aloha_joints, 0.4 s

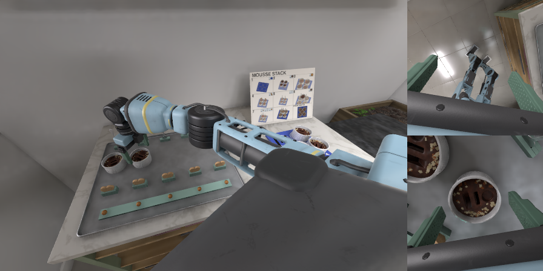R joints 101 5 -82 40 78 -87 4, 647 -99 70, 0 0 -100, 50 -86 0, 98. L joints 144 74 -86 129 122 -111 91, 303 332 335, -1 0 -100, 49 -87 -1, 110. Torso joints 454. Base. Head -39 42. Camera 149 -53 536, 57 -47 -67, -64 -77 0
[2.515, 1.298, -1.506, 2.251, 2.121, -1.945, 1.580, 1.00, 1.765, 0.081, -1.434, 0.694, 1.370, -1.518, 0.077, 0.89, 0.454, 0.000, 0.000, 0.000, -0.689, 0.733]

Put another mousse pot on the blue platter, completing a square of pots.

[2.515, 1.298, -1.506, 2.251, 2.121, -1.945, 1.579, 1.00, 1.723, 0.060, -1.437, 0.644, 1.348, -1.474, 0.044, 0.89, 0.454, 0.000, 0.000, 0.000, -0.688, 0.733]
